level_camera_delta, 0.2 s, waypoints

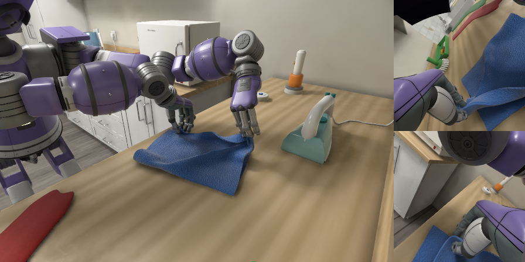R -55 343 631, 8 100 2, 52 -6 85, 9, tips 15 33 124, 21 58 125, 4 56 125, -13 53 122. L 131 284 504, 28 95 -12, 42 -1 91, 5, tips 15 -34 125, 21 -54 127, 4 -54 126, -13 -51 122. Camera 371, 0 49 87, 100 1 0

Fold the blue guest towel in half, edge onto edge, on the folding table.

R499500498500500500491t500505500i500495500m500495500r500495499 L499500498500500500495t500492499i500508497m500507499r500504499
